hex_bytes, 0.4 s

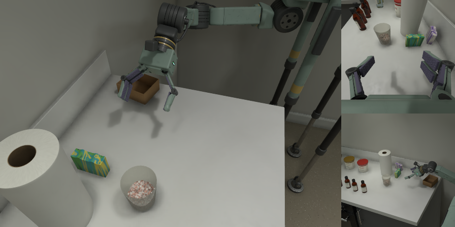R -74 430 449, -30 54 -78, -93 1 37, 110. Camera 548, -1 72 69, 100 2 0

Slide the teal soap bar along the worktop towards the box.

95EA8FB7581CA697E7157
